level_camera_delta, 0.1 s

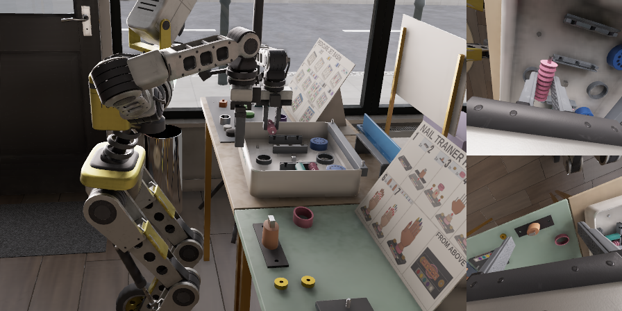R 31 475 1172, 0 100 0, 0 0 100, 110. L 139 612 1571, 0 100 1, 99 0 11, 24. Base. Camera 740, 2 42 91, 100 -4 0

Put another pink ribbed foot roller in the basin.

R500500500500500500500 L517502448499500499490 B500500500
